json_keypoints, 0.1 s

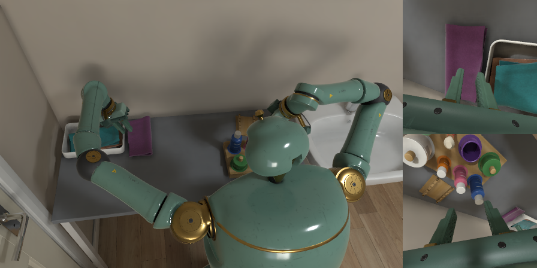R 408 -99 221, 32 26 -91, -64 77 0, 48. L 619 368 76, -11 -38 -92, 24 89 -39, 22. Base. Camera -149 337 996, 58 -21 -79, -27 -96 6
{"right": {"points": [370.2, -130.5, 330.6, 430.3, -125.1, 221.4, 386.5, -72.8, 221.2]}, "left": {"points": [631.4, 413.7, 186.2, 623.6, 387.0, 67.6, 613.4, 349.9, 84.1]}, "base": [0.0, 0.0, 0.000]}

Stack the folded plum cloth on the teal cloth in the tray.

{"right": {"points": [370.0, -130.5, 330.7, 430.2, -125.2, 221.5, 386.4, -72.8, 221.3]}, "left": {"points": [628.3, 410.6, 186.2, 621.3, 385.4, 67.2, 609.2, 348.6, 83.1]}}
